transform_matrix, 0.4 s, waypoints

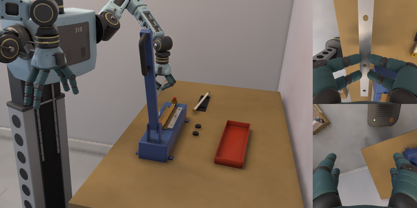R 328 -262 305, 0 0 -100, 0 100 0, 112, tips 19 -66 131, 19 66 131, -19 66 131, -19 -66 131. L 218 447 90, 1 -1 -100, 94 33 1, 9, tips 19 13 108, 19 -13 109, -19 -13 109, -19 13 109. Base. Camera 1035 -813 640, -51 77 -38, 82 57 3
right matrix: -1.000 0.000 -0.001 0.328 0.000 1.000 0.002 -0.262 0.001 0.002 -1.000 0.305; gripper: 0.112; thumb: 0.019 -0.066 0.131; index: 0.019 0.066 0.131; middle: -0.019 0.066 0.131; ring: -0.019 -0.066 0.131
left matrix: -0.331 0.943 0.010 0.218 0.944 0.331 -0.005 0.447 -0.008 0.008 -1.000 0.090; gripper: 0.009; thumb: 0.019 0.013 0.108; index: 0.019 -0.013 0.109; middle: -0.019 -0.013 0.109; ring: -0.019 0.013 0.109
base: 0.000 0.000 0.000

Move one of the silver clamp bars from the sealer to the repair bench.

right matrix: -1.000 0.000 -0.001 0.329 0.000 1.000 0.001 -0.261 0.001 0.001 -1.000 0.305
left matrix: -0.334 0.943 0.003 0.210 0.943 0.334 -0.002 0.458 -0.003 0.002 -1.000 0.009; gripper: 0.000; thumb: 0.019 0.010 0.106; index: 0.019 -0.007 0.105; middle: -0.019 -0.007 0.105; ring: -0.019 0.007 0.105
